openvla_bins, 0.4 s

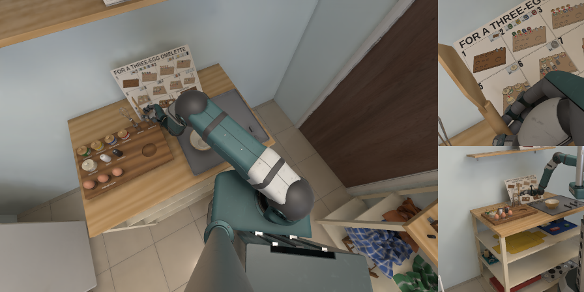R -395 -172 867, -94 10 32, 4 -92 39, 10, tips 15 33 124, 21 58 125, 4 59 125. Base. Camera 1727, 0 -39 -92

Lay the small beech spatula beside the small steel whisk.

128 131 135 128 128 128 0 128 128 128 128 128 128 128 128 128 128 128 128
